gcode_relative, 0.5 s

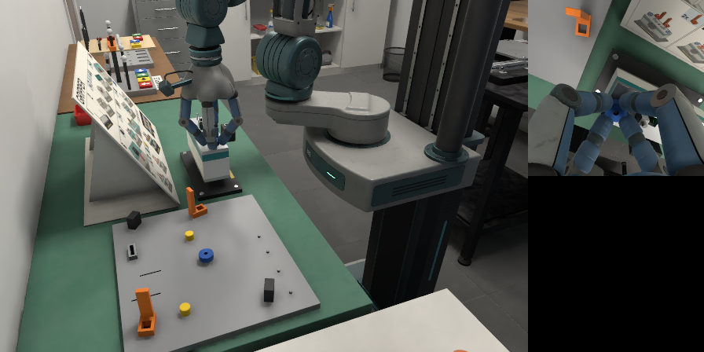R 402 -17 980, 0 0 -100, -33 -94 0, 18, tips 0 -19 156, 19 0 156, 0 18 157, -18 0 156. Base. Camera 576 738 1359, -30 -79 -53, -93 36 -1

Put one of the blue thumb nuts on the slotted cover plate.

G91 G1 X-0.2 Y0.0 Z-0.3 A-0.1 B-0.1 C-30.7 S2.9
